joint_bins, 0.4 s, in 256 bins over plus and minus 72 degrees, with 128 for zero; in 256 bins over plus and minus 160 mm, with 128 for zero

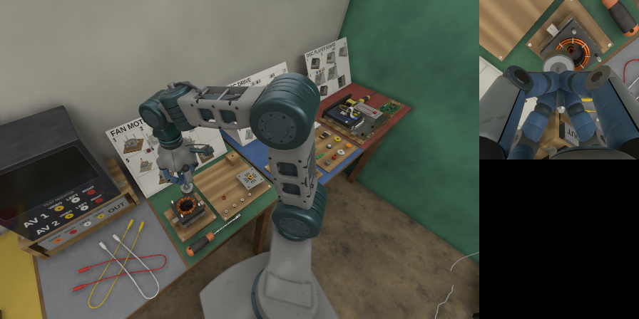R joints 35 -79 9 103 1 67 -65, 454 152 1018, 0 0 -100, -31 95 0, 1, tips 0 -9 157, 10 0 158, 0 11 158, -10 0 157. Torso joints 593. Base. Camera 13 134 1563, 62 -24 -75, -37 -93 0

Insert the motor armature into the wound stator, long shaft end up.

136 114 138 129 128 116 134 0 128 127 129 128 128 128 128 128 128 128 128 128 129 128 128 128
